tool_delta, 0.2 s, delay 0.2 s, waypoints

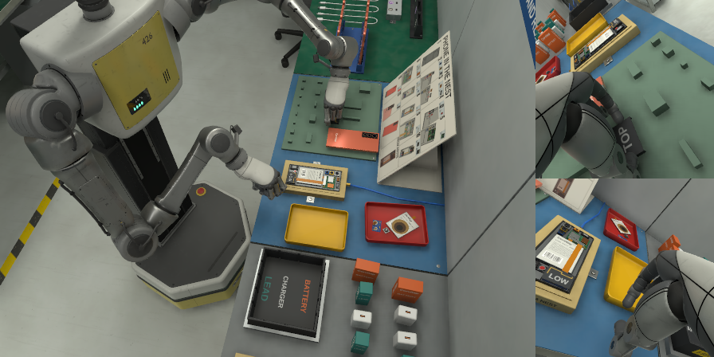R -52 985 629, 10 99 -4, 91 -11 -40, 9, tips 17 33 122, 18 69 123, 7 47 80, -11 43 71. L 154 1045 969, 1 100 2, 21 -2 98, 27, tips 15 -20 122, 17 -79 123, 7 -47 75, -11 -44 67. Base. Camera 1860, -5 82 57, 100 6 0

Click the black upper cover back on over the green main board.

R500500500499500500501t500500500i500500500m500500500r500500500 L500500497500500500485t500495499i501504499m500500500r500500500 B500500500
